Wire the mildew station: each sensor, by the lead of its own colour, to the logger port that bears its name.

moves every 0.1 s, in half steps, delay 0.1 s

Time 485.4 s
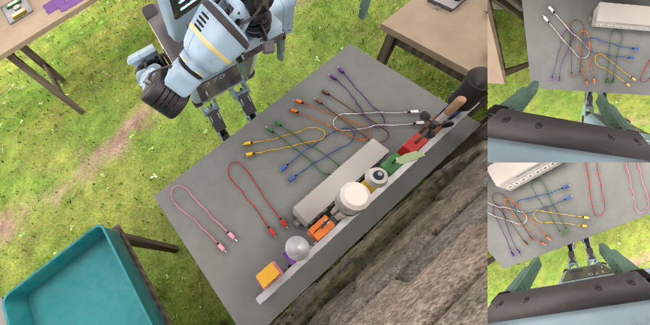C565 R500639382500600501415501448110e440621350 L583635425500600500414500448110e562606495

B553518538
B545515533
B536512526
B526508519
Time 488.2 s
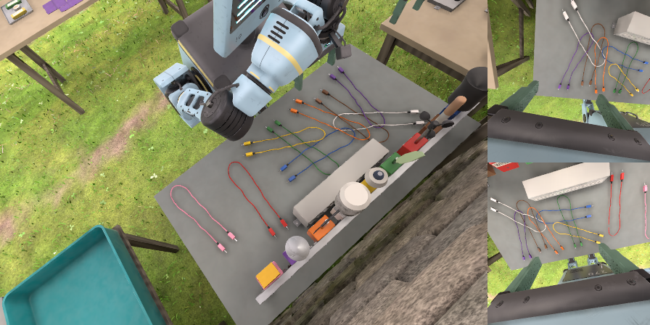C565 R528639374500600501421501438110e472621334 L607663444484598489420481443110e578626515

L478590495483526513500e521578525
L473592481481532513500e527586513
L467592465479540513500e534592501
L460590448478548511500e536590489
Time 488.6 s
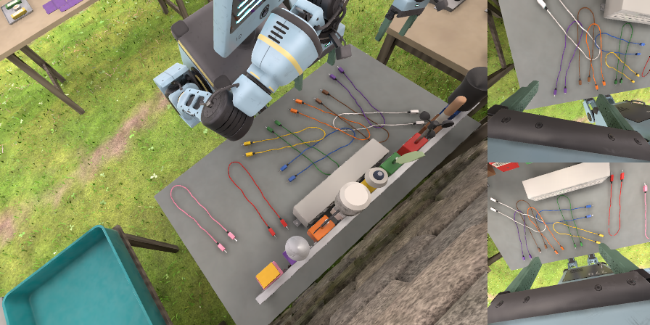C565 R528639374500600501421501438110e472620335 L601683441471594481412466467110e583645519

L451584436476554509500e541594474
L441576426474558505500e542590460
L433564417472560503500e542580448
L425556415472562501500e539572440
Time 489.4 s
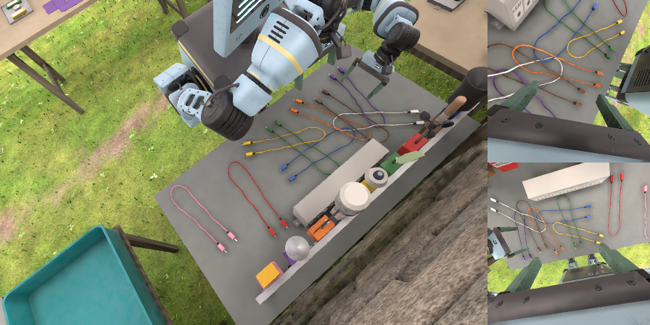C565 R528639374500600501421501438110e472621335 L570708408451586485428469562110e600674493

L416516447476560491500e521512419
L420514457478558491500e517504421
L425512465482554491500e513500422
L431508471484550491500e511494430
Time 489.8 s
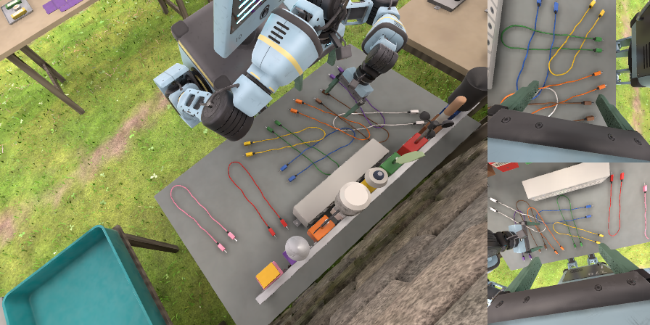C565 R528639374500600501421501438110e472621335 L555711399451587492456484588110e603676479

L441508480484544489500e505490434
L448510488488540492500e502490442
L458506490490534492500e502486452
L466506495492528494500e500486460
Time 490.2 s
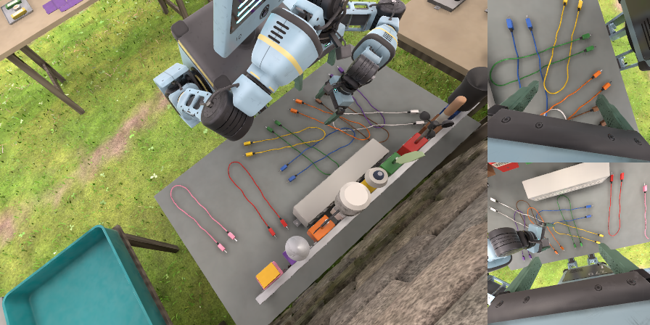C565 R528639374500600500421501438110e472621335 L542712395456590498487495599110e604674464

L474506497494522496500e501490474
L482504497496516496500e501492480
L490502500496508498500
L496500500498504498500
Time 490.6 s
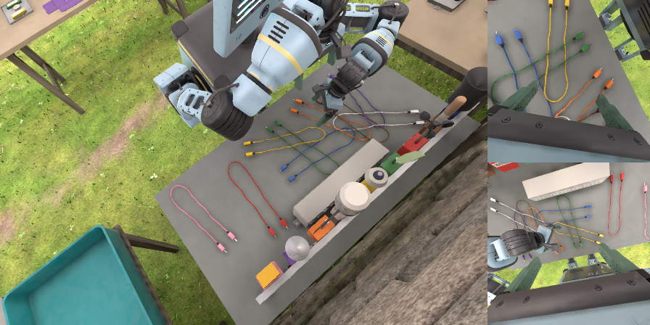C565 R528639374500600500421501438110e472620335 L537713395459591501502500600110e604672457

hold
hold
hold
L483522523502518504460
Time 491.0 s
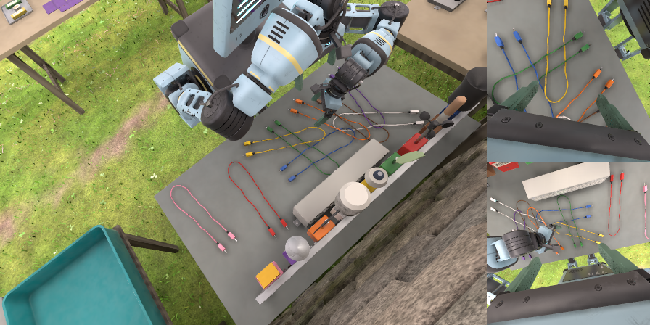C565 R528639374500600501421501438110e472620335 L537713395460592501503500600110e604672456

L464548549502538508460
L449568570502554512460
L445576580504562512460e490548490
L453566570504554510460e489540484
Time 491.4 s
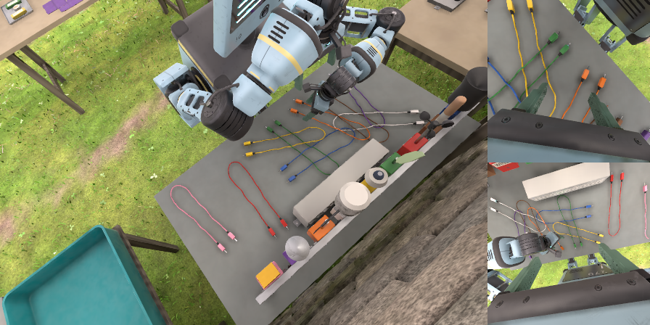C565 R528639374500600501421501438110e472621335 L528727408456588518538500592064e603681456

L466544549504540506462
L483522525502520504500
hold
L500502500500500500500
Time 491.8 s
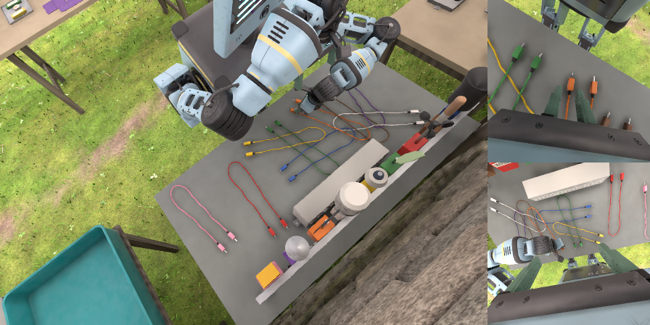C565 R528639374500600501421501438110e472621335 L523733415458586527555500584026e602685454

L500500500
hold
hold
hold
L494522510500494500500
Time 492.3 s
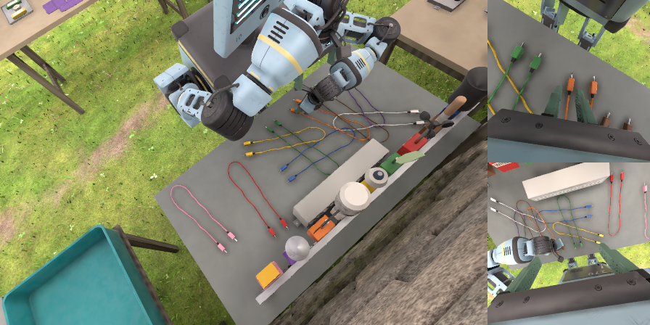C565 R528639374500600501421501438110e472621335 L523733415458586527555500584026e602685454

L485542521500488500500
L481544521500490500500
L483534513
L490520506
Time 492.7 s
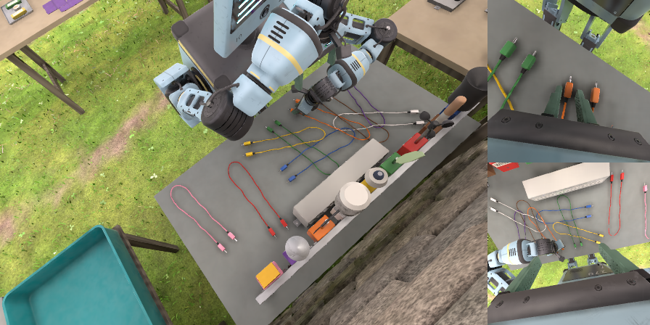C565 R528639374500600500421501438110e472621335 L520741419456586525549500587026e600690457

hold
hold
L500500500500500500474
hold
hold
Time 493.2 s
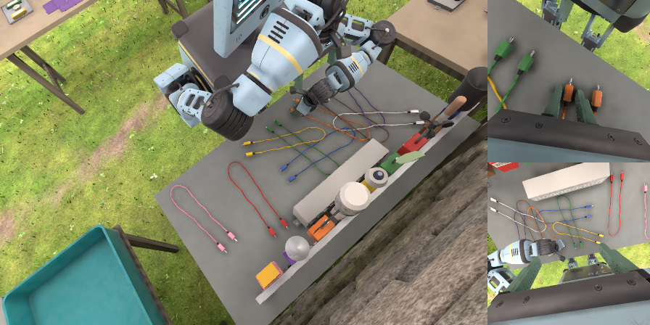C565 R528639374500600501421501438110e472621335 L519742419456586525549500587019e600691457

hold
hold
hold
L510472494
L523442487500498500500
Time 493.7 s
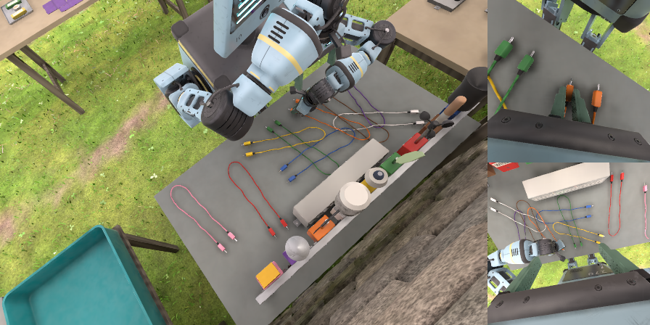C565 R528639374500600501421501438110e472621335 L519742419456586525549500587013e601689457

L529422475500490500500
L530418463500480500500e514448505
L522438445500458500500e510458508
L513466430500436500500e506478512
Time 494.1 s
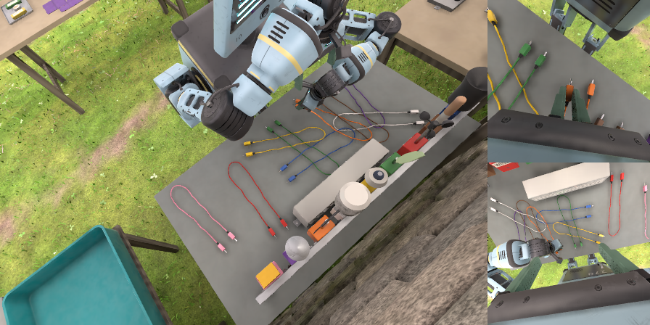C565 R528639374500600501421501438110e472620335 L525725412454587519539500592013e603680459

L507486426500426500500e502494510
L507494428500424500500e502498508
L507496428500424500500e500498500
L507496428500424500500e500500492
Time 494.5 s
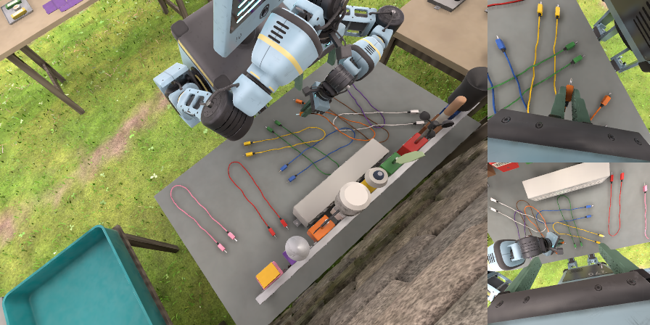C565 R528639374500600501421501438110e472620335 L527722399450587497493500600013e603679460

L509496428498424500500e499502484
L511496428498424500500
L511496430500424500500
L511496430500424500500
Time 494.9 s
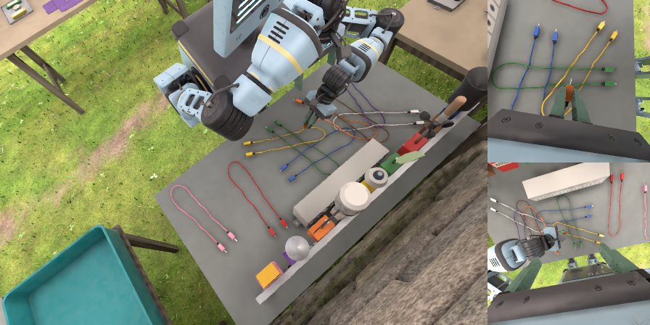C565 R528639374500600501421501438110e472621335 L529721383460586470440500580013e603679456

L513496432500422500500
L515496433500422500500
L515496435500424500500
L515496437500424500500e467508415
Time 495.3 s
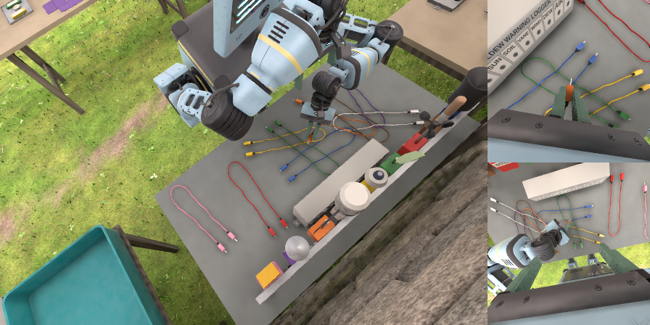C565 R528639374500600500421501438110e472620335 L532720367485587452404500529013e598683439

L515494437498424498500e462504412
L515494439498424498500e454504412
L514496441500422500500e448506414
L514504445500426500500e445508422
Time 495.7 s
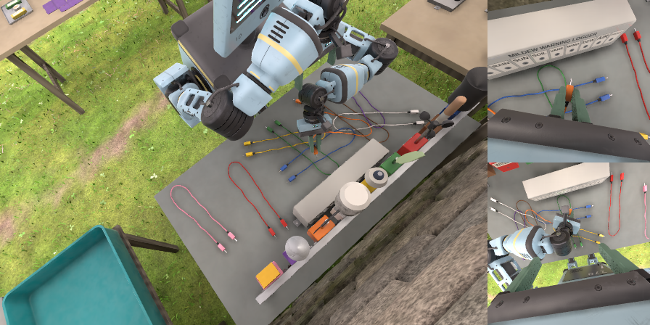C565 R528639374500600500421501438110e472620335 L535719353514586452404500472013e588684420

L514532451500442500500e452520446
L516560461498460500500e463532470
L515566475498480500500e480532491
L511554486500494500500e492524504
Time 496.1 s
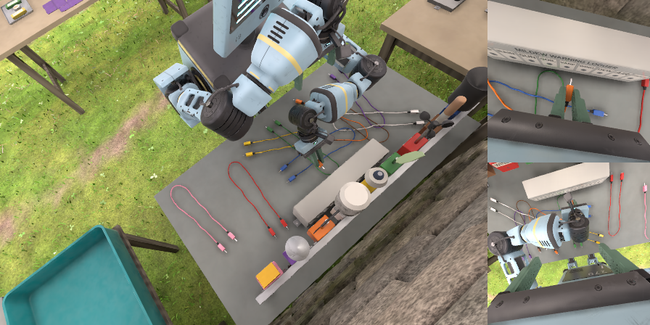C565 R528639374500600501421501438110e472620335 L537726343530587460421500439013e581688413

L506530494500500500500
L502512500
hold
hold
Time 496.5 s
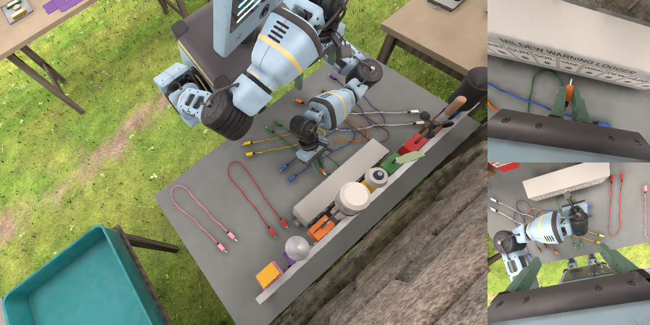C565 R528639374500600500421501438110e472620335 L539733342532586461422500437013e580691413

hold
L516498499
L530498495
L526500491
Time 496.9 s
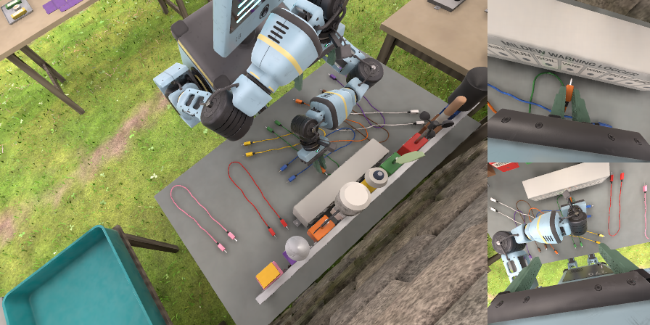C565 R528639374500600501421501438110e472620334 L542733341531586461422500437013e582691415

L514502491
L506502488
L508500488
L508500488
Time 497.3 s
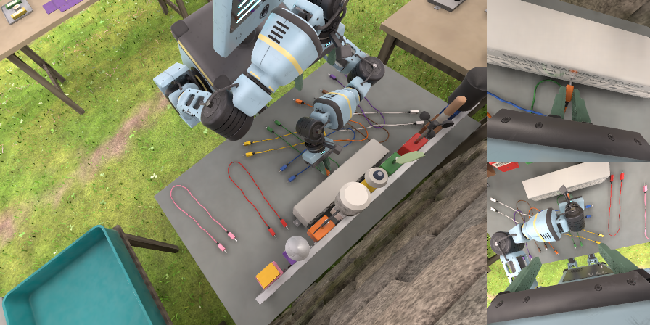C565 R528639374500600500421501438110e472620335 L544733339531587461422500437013e582691415

L512502489
L510504490
hold
hold
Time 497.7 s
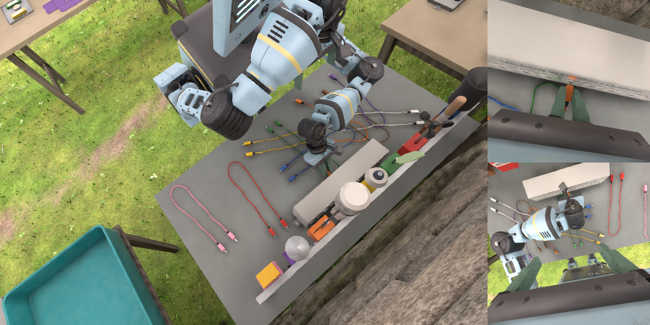C565 R528639374500600500421501438110e472620335 L545733338531587461422500437013e582691415

hold
L515504485
L521506475
L521506477
hold
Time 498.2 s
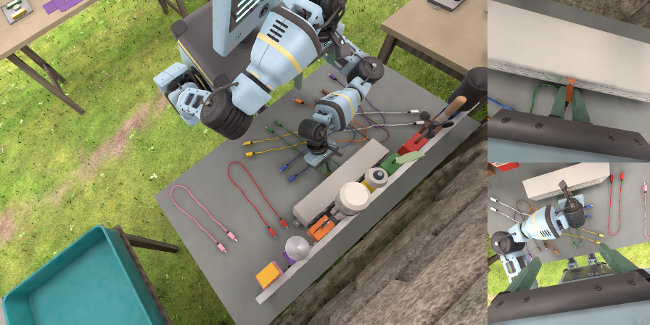C565 R528639375501600500421501438110e472620335 L546733337531587462422500437013e581690414

hold
L508502492
L502500500e504494502
L500498502
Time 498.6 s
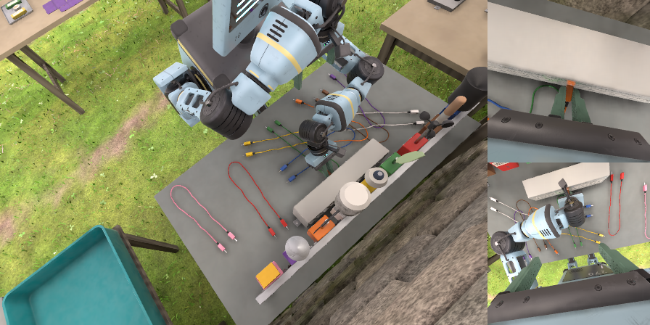C565 R528639374500600500421501438110e472620334 L546733337531587461422500437013e582690414

hold
hold
L500498500500500498513
hold
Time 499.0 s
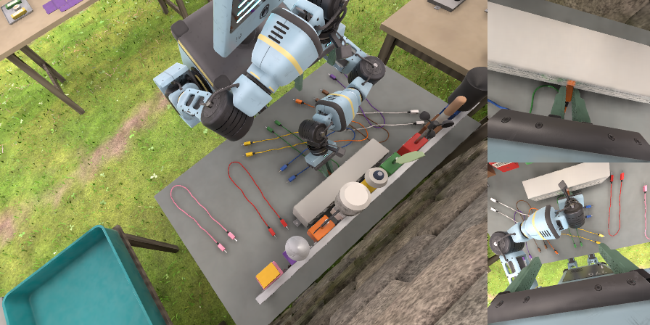C565 R528639374500600501421501438110e472620334 L546733337531587461422500437013e582690414

hold
hold
L498496502
L490476512
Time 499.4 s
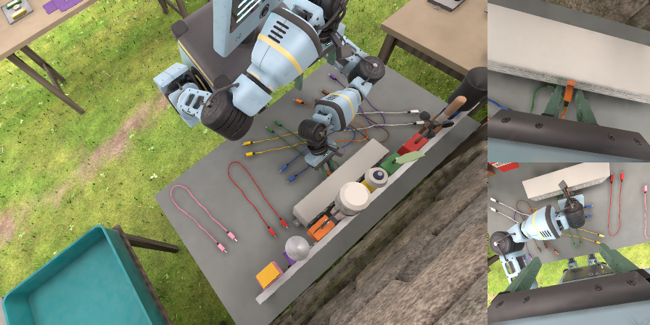C565 R528639374500600500421501438110e472620334 L546733337532586461422500437026e582689414

L481450521500502502500
L469426523500516502500
L461414520500532500500
L458416508500550500500e520450503
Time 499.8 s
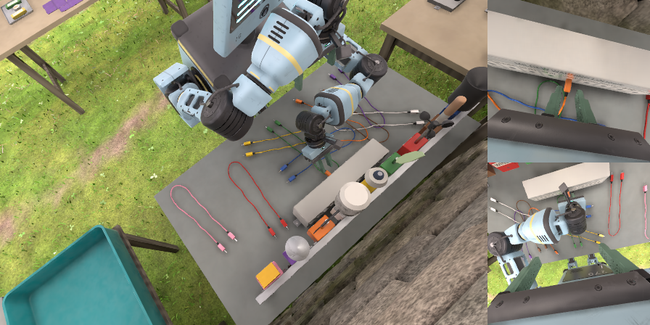C565 R528639374500600501421501438110e472620334 L541721341528587458417500444026e584684414

L458428496500564500500
L458450490500572500500
L458476490500574500500
L456506492502574500500
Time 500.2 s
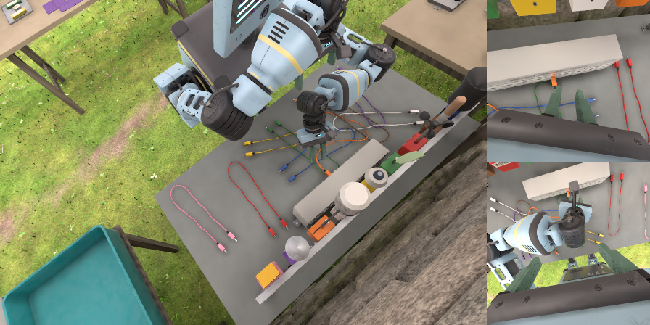C565 R528639374500600501421501438110e472621335 L532707341506586450401500489026e587677416

L458530494502574502500
L460552496500574502500
L460566498500574500500
L460578498500572500500e490532502
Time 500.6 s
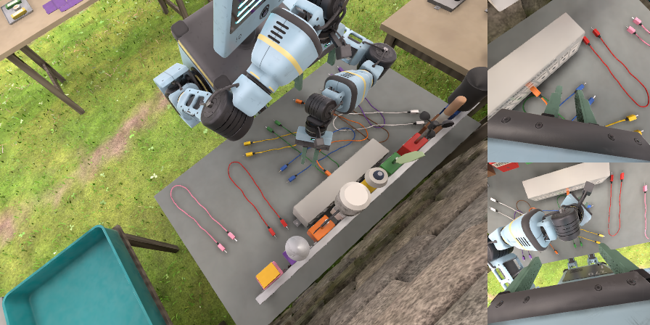C565 R528639374500600501421501438110e472621335 L523715340478586455410500543026e588683418

L462582498500568500500
L472570501498554500500
L480550501498538500500
L492526500500520500500
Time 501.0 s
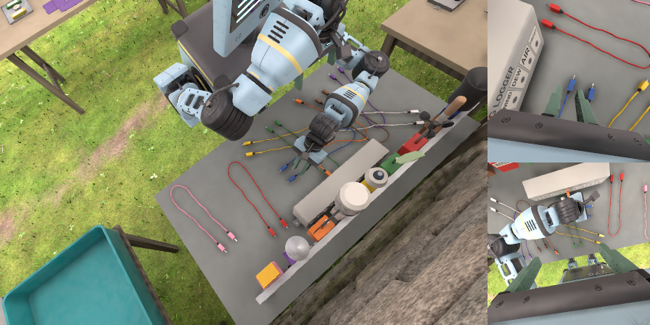C565 R528639374500600501421501438110e472620334 L516731340461586468437500577026e584690417

L498508500
hold
hold
hold
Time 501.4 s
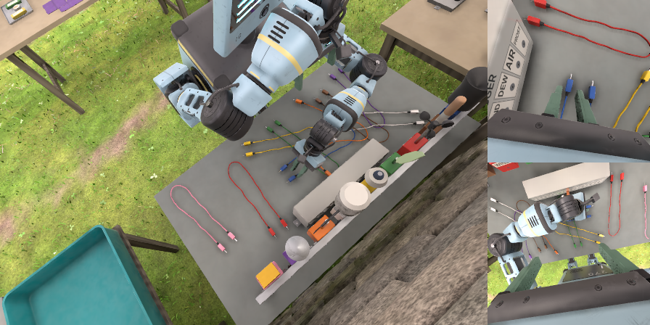C565 R528639374500600500421501438110e472620334 L515733340459586471441500581026e584690417

L490522496500504500500
L478544491498506502500
L476548489
L482536489500502500500
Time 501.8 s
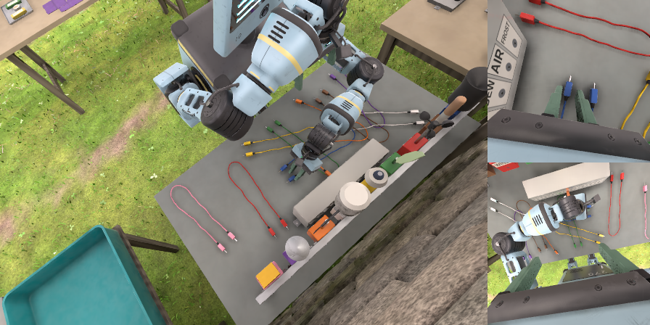C565 R528639374500600501421501438110e472620334 L511740338457586471443500582026e581694416

L490520494
hold
L500500500
L500498500500500500474
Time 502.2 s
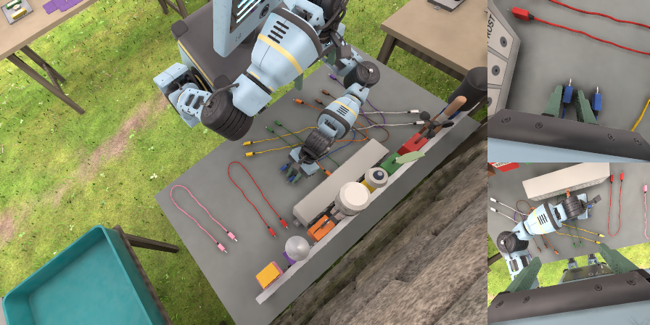C565 R528639374500600500421501438110e472620335 L510742337457586472444500583026e579695415

hold
hold
hold
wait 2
L500500500500500500513
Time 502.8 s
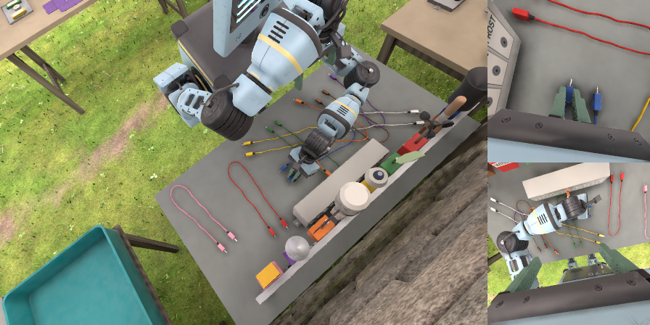C565 R528639374500600501421501438110e472620334 L510742337457586472444500583013e579695415

hold
hold
hold
L506490502
L516470511
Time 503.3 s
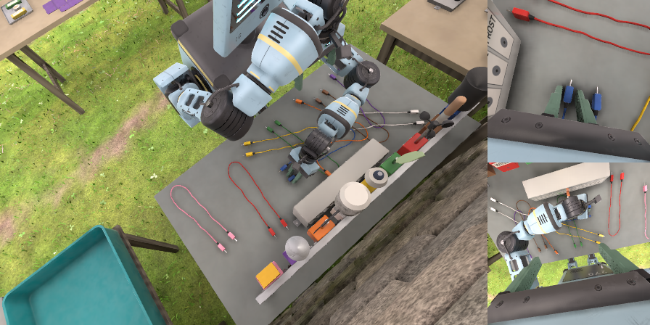C565 R528639374500600501421501438110e472620334 L510742337457586472444499583026e580695415

L521456515
L521456515e525472513
L516468509
L508486504
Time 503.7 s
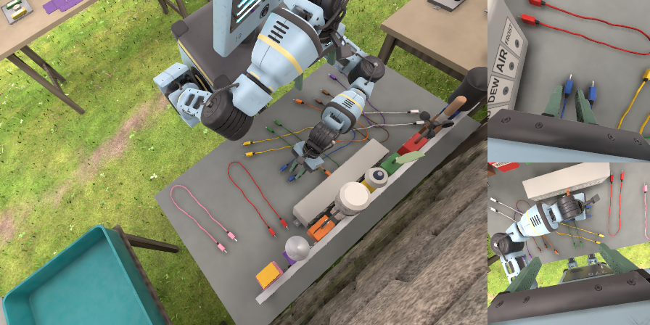C565 R528639374500600501421501438110e472621335 L514733340457586471444500583026e584690417

hold
hold
hold
hold
L488500492500500500494
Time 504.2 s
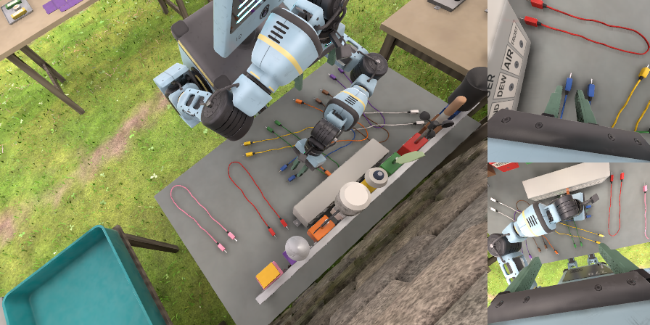C565 R528639374500600501421501438110e472621335 L515732340457586472444500583026e585690418

L477502485
L475518485
L479536485
L479546485
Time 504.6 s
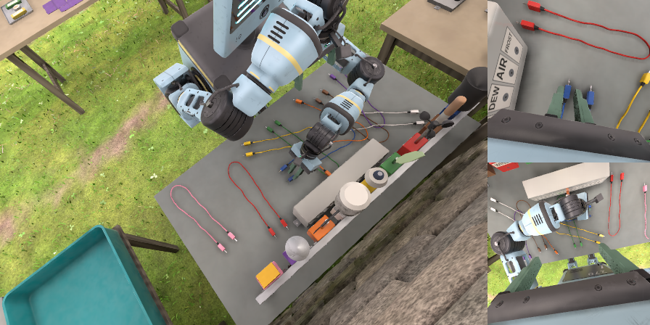C565 R528639374500600500421501438110e472621335 L510736337457586472444499583020e581692414

L483542487
L498526500
L516508511
L516500511
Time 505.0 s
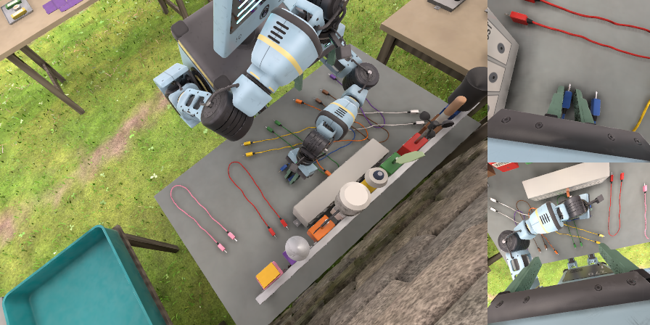C565 R528639374500600501421501438110e472621335 L509742337457586472444500583020e579695414

hold
hold
L500500500500500500480
hold
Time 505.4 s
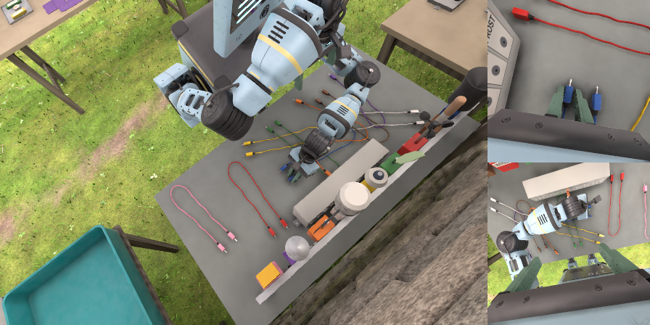C565 R528639374500600501421501438110e472621335 L510742337457586472444500583014e580695415

hold
hold
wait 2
L500470500
L502438500
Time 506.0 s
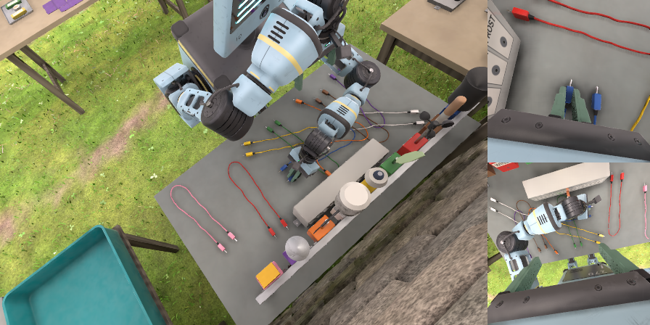C565 R528639374500600501421501438110e472621335 L510742337457586472444499583013e580694415

L512414502500490500500e520450497
L526410511500476500500
L549432522500454500500
L569466535500436500500
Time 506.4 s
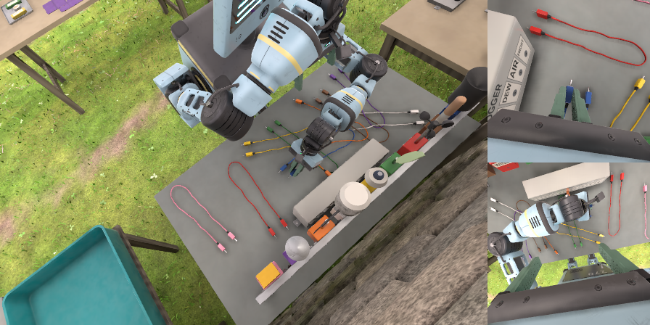C565 R528639374500600501421501438110e472620335 L514724339462586466434500575013e586685417

L580486539500426500500
L582494539500424500500
L582498541502422500500
L582496543502422500500
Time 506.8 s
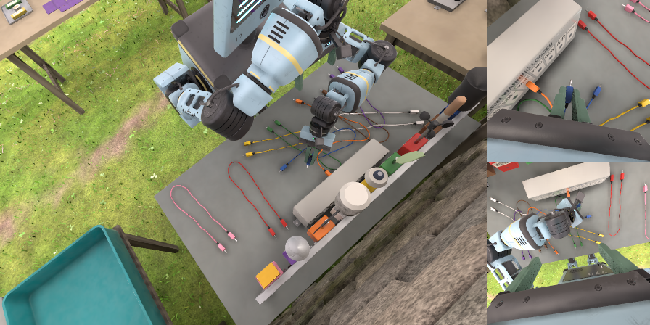C565 R528639374500600501421501438110e472621335 L531721347485586451404500530013e594685430

L582496545502424500500
L582496545500424500500e515496533
L584496548500422500500
L580502545502426498500
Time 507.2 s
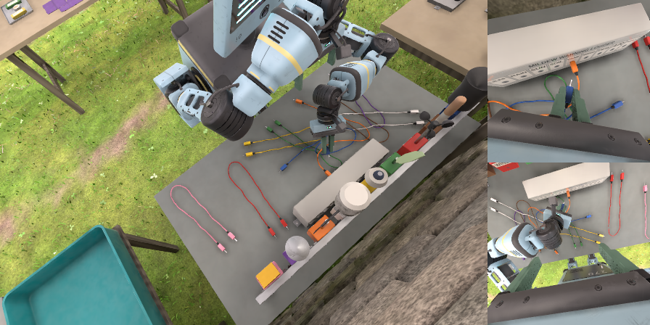C565 R528639374500600501421501438110e472621335 L547720356510586450402499480013e597686436

L567532533502442498500
L551562516500458500500
L532568503500478500500
L516554495e496518508
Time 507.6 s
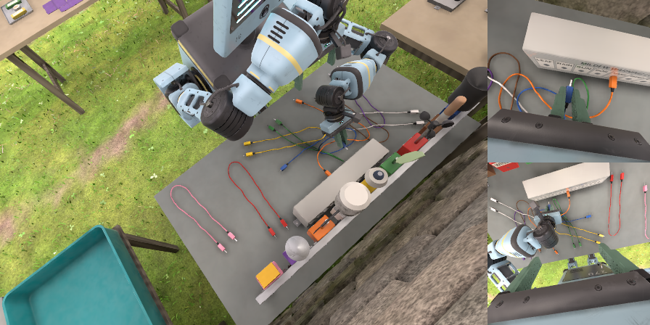C565 R528639374500600501421501438110e472621335 L563728363531586461422500438013e597691442

L506530494
hold
hold
hold
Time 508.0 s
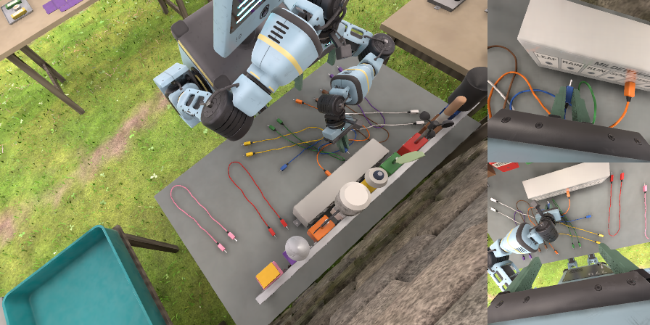C565 R528639374500600500421501438110e472620335 L564734362532586461422500437013e596692442

hold
L504488504
L508476506
L514478497
L517490485
